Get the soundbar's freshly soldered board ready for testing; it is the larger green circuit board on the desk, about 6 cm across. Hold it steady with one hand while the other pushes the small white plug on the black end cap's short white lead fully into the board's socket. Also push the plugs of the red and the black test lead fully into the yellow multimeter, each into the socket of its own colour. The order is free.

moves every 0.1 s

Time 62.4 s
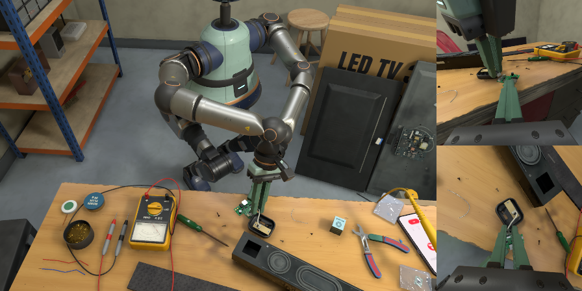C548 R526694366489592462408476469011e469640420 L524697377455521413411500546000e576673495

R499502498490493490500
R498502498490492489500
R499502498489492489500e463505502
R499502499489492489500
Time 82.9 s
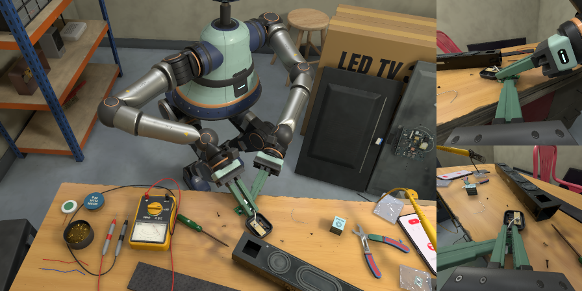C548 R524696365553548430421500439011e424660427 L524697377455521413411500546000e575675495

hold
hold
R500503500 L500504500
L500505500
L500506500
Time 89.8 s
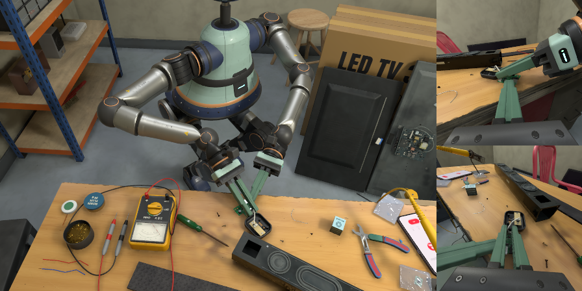C548 R524695365553547430420499440010e424660427 L524697377455520413411500546000e575676495

R498513502
R498514502
R498516502504500503500
R498517502
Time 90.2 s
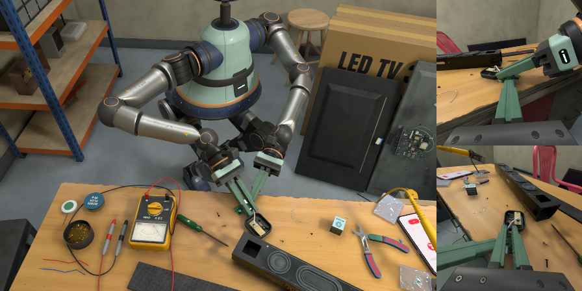C548 R524696365553547430420499439011e424660427 L524697377455520413411500546000e575676495

R498518502505500503500
R498519502505500503500
R498521502
R498522503506500504500
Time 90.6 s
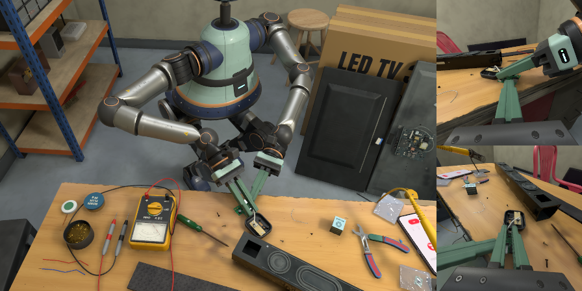C548 R524696365553548430421499439010e424660427 L524697377455520413411500546000e575676495

R498524503
R498525503
R497527503507500504500
R497528503
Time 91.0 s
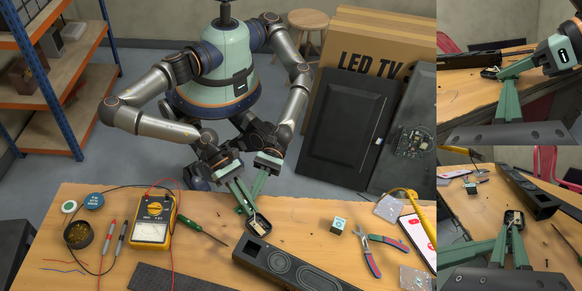C548 R524696365553549430421499439011e424660427 L524697377455520413411500546000e575676495

R497529503507501505500
R497531503 L499507499
R500503498501500500500 L500503498500500500500
hold
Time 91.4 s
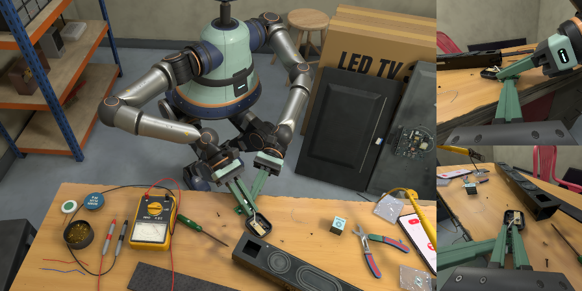C548 R524696366553548430420499440011e424660427 L524697377455520413411500546000e575676495

hold
hold
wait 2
R500503499 L500504500
L500505500
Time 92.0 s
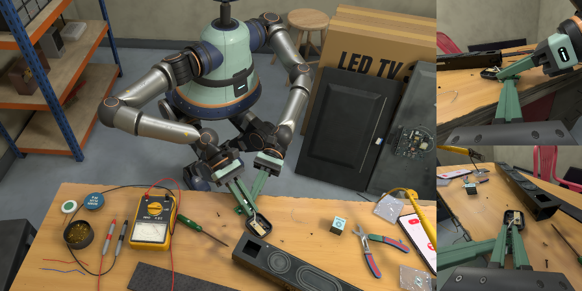C548 R524696365553549431421500439010e424660427 L524697377455519413411500546000e575676495

R500502500 L500506500
R500501500 L501507500
hold
R500500499 L500507500
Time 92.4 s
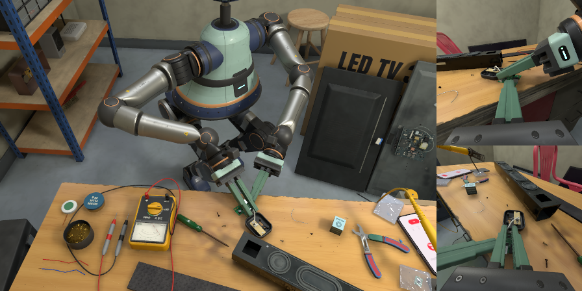C548 R524696365553549431420500439010e424660427 L524697377455518413411500546000e575677495

hold
R500499499
hold
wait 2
R500501500500500500510
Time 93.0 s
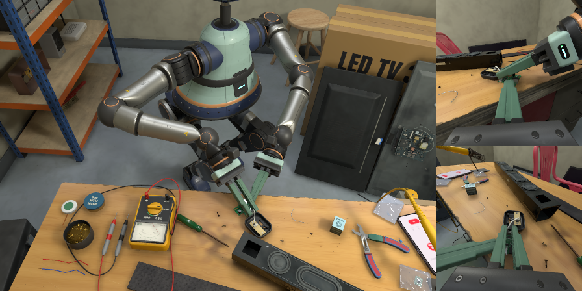C548 R524695365553549431421500439010e424660427 L524697377455518413411500546000e575677495

R500501500500500500505
hold
hold
hold
hold
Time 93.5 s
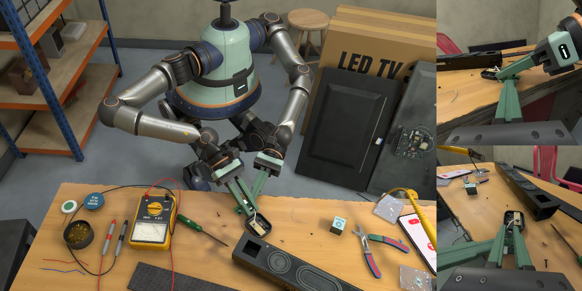C548 R524695365553549431420500439015e424660427 L524697377455518413411500546000e575677495

R500500499499500500500
R500500499499500499500
R500500500499500499500
R501500500499500499500
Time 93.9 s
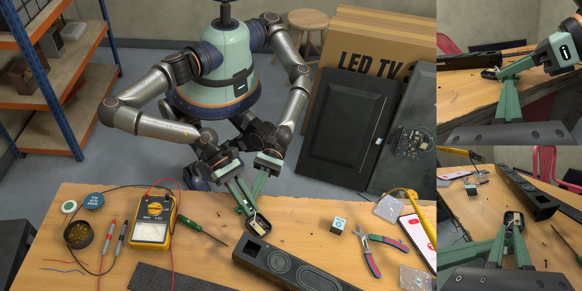C548 R524695365553547430420499439015e424660428 L524697377455518413411500546000e575677495

R501500499
hold
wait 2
R500501500500500500484
hold
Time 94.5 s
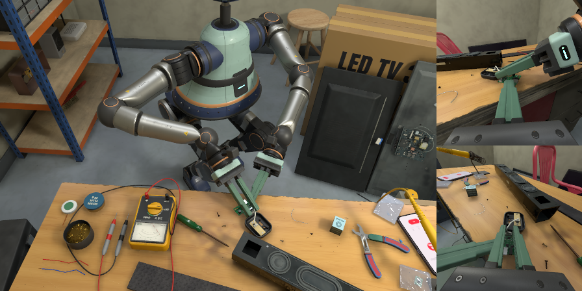C548 R524695365553547430421499439012e424660428 L524697377455518413411500546000e575677495

R500501499
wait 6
R500500500
hold
R499501500
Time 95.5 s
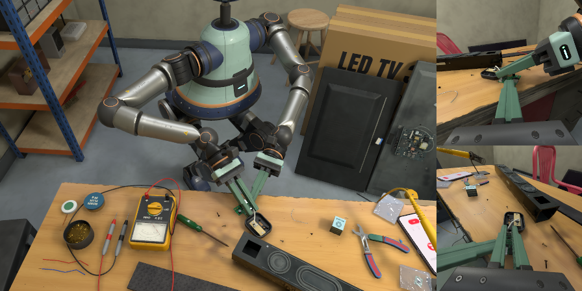C548 R524695365553547430420499439010e424660428 L524697377455518413411500546000e575677495

hold
R500501500
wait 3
R500502500
R500503500
